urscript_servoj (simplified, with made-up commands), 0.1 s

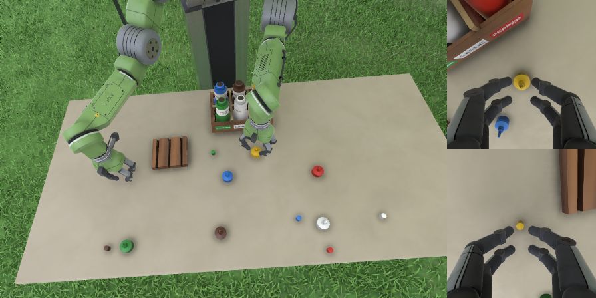R joints 43 21 14 51 147 104 39, 440 -531 804, 0 0 -100, 42 91 0, 24, tips 19 -20 146, 18 20 147, -18 20 146, -18 -20 146. L joints -31 27 3 61 144 111 39, 506 -55 822, -1 1 -100, 71 70 0, 32, tips 18 24 147, 18 -24 147, -18 -24 146, -18 24 147. Torso joints 801. Base. Camera 883 -262 1595, -46 10 -88, 32 95 -5
right: servoj([0.7497, 0.3599, 0.2524, 0.8936, 2.5733, 1.8173, 0.6883])
right: rq_move(207)
right: set_thumb([0.019, -0.020, 0.146])
right: set_index([0.018, 0.020, 0.147])
right: set_middle([-0.018, 0.020, 0.146])
right: set_ring([-0.018, -0.020, 0.146])
left: servoj([-0.5348, 0.4659, 0.0517, 1.0595, 2.5145, 1.9351, 0.6828])
left: rq_move(191)
left: set_thumb([0.018, 0.024, 0.147])
left: set_index([0.018, -0.024, 0.147])
left: set_middle([-0.018, -0.024, 0.146])
left: set_ring([-0.018, 0.024, 0.147])
set_torso([0.801])
set_base([0.000, 0.000, 0.0000])

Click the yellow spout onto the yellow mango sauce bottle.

right: servoj([0.7501, 0.3590, 0.2532, 0.8944, 2.5730, 1.8188, 0.6873])
right: rq_move(206)
right: set_thumb([0.019, -0.020, 0.147])
right: set_middle([-0.018, 0.020, 0.147])
right: set_ring([-0.018, -0.020, 0.147])
left: servoj([-0.5382, 0.4616, 0.0463, 1.0626, 2.5231, 1.9105, 0.7035])
left: rq_move(190)
set_base([0.000, 0.000, -0.0001])
